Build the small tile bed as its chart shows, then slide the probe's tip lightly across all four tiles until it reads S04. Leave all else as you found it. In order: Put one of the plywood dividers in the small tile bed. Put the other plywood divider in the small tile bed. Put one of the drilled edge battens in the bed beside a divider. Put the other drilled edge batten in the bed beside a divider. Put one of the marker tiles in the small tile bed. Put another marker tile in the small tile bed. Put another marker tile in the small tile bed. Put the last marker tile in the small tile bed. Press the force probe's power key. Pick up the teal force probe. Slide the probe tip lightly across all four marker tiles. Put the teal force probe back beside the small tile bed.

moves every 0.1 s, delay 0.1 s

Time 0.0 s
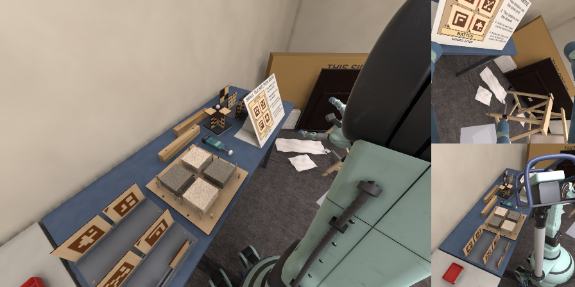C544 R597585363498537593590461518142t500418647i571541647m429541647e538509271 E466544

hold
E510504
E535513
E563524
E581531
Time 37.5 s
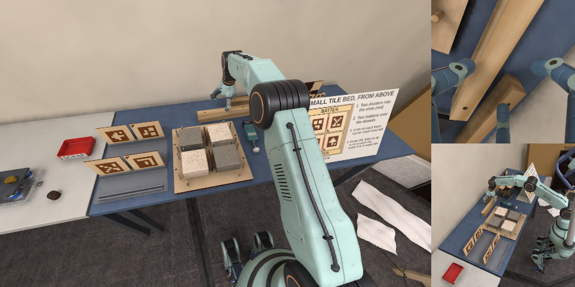C552 R512634420494597525480474595071t500456646i538522647m462522646e535557321 E488553

hold
hold
R500507500501500500500
R500513500
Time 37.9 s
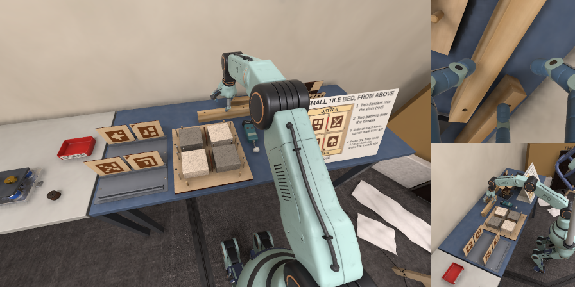C552 R512634421494597525480474594071t500456646i538522647m462522646e535557321 E488553

R500516500
R500517500
R500516500
R500513500
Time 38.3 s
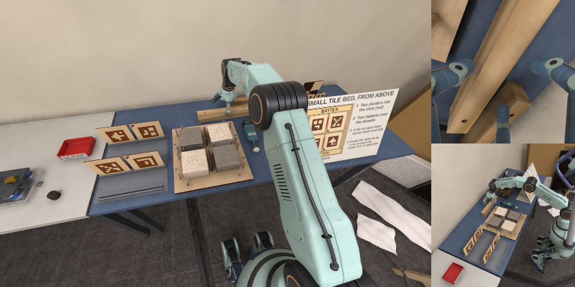C552 R512641421494596526479474594071t500456646i538522647m462522646e535558322 E488553

R500512500
R500511500
R500507500
hold
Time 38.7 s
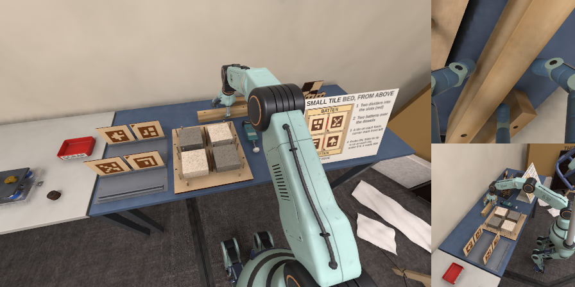C552 R512646420494596526479474594071t500456646i538522647m462522646e534560323 E488553

hold
hold
Rt500519501i490494500m510494500
hold
Rt500519500
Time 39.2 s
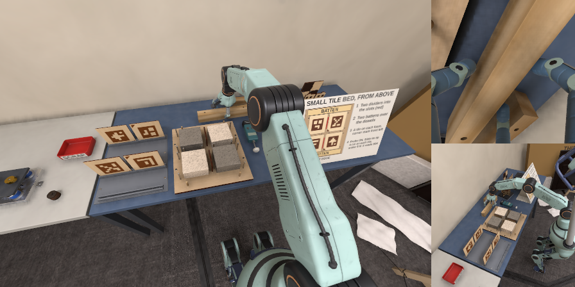C552 R512647420494596526479473594067t500460647i537521647m464521647e534560323 E488553

Rt500518497i494496500m506496500
Rt500525494i492493499m508493499
Rt500527491i490488497m510489498
Rt500530487i489483495m511483496
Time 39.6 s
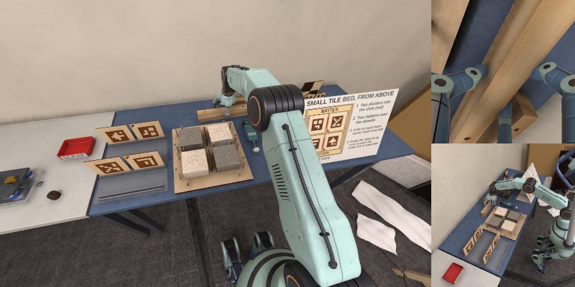C552 R512647420494596526479474594051t500473649i530522648m470522648e534560323 E488553

Rt500531483i489477493m511477493
Rt500531483i489475493m511475493
hold
hold
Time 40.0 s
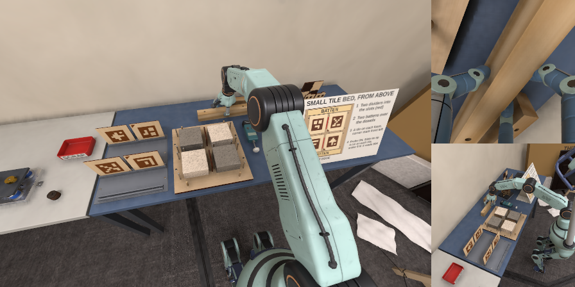C552 R512647420494596526479474594047t500475649i528522647m473522647e534561323 E488553

R500494500
R500488500
R500482500
R501480499
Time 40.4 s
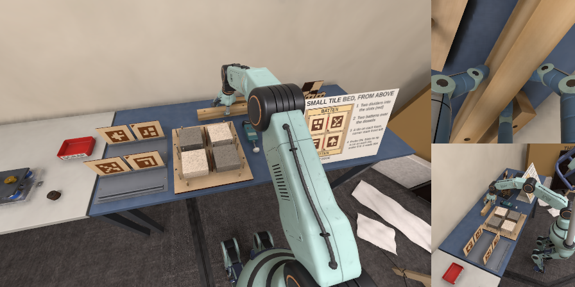C552 R512645421494596526480473594047t500474649i528520647m473520647e534560323 E488553

R500482500
R500485500
R500491500
hold
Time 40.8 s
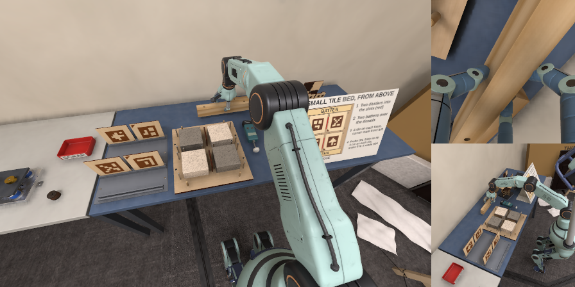C552 R512637421494596526480473594047t500474649i528520647m473520647e535557321 E488553

hold
hold
R499491495
R498482490
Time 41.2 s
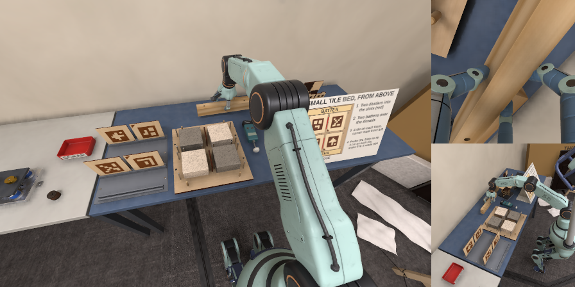C552 R512636420494596526480474594047t500474649i528520647m473520647e535557321 E488553

R497472480
R495468470499500500500
R494469461
R493474456498501500500
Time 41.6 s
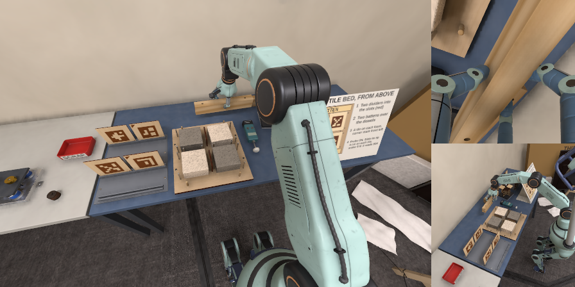C552 R511625410494596526480473594046t500474649i527520647m473520647e535545314 E488553

R493479452
R493484450498500499500
R493487449497500499500
R493489449
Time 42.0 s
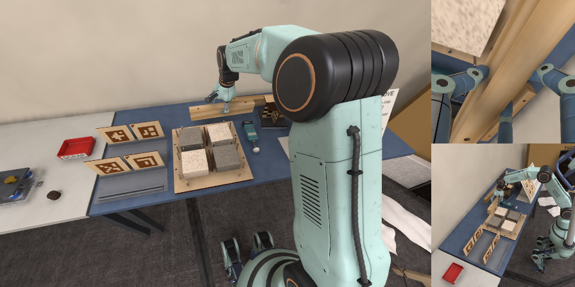C552 R508617390495597524480475595046t500474649i527520647m473520647e536527298 E488553

R493491448497500500500
R493493448
R493494448498500500500
R494495447497500500500
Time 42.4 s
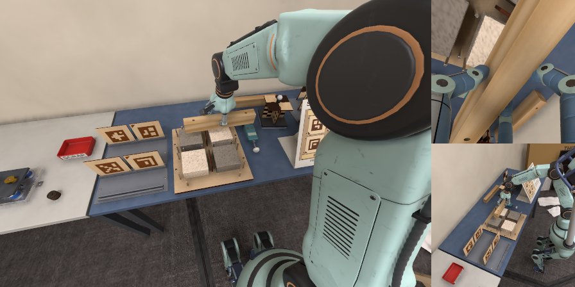C552 R505613367495597522480477595046t500474649i527520647m474520647e538516282 E488553

R494496447
R494498447497501499500
R493499448
R493501448497500500500
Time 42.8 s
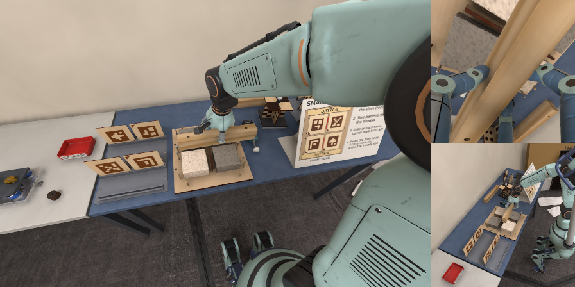C552 R503612344496598520481480596046t500474649i527520647m474520647e543509267 E488553

R494506450
R495511455498500500500
R495519466498500499500
R496526476
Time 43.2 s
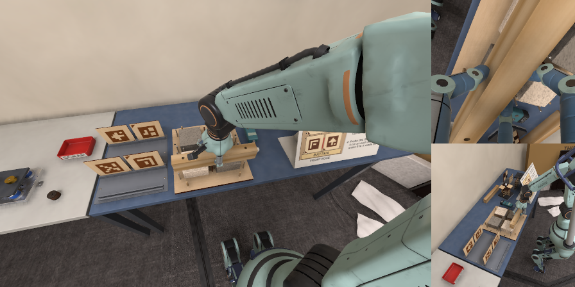C552 R500616324496598518480481596046t500474649i527520647m474520647e548506256 E488553

R498526487
R499520495499500501500
R500510498
hold
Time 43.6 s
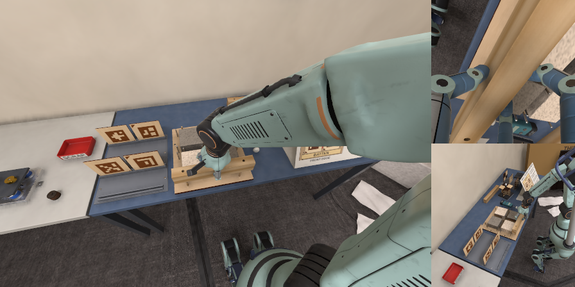C552 R500626319496599517480483597046t500474649i527520647m474520647e546507259 E488553

R500499500
hold
hold
hold
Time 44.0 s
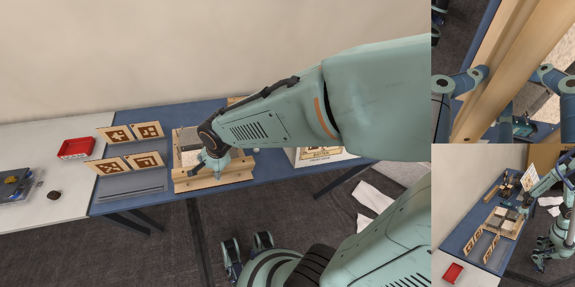C552 R500626319496599517480483597046t500474649i527520647m474520647e546507259 E488553

R500504500499500500500
R500509500
R500511501
R500510501
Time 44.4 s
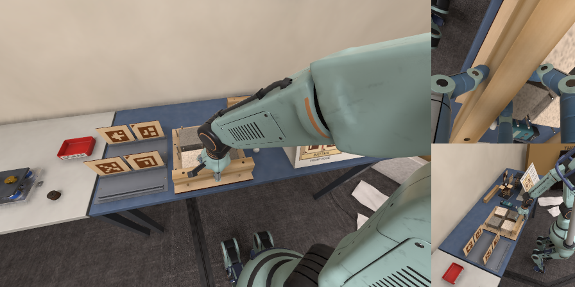C552 R500629319496599516480484597046t500474649i527520647m474520647e545507261 E488553

R500509500
R500508500
R500507500
R500508499
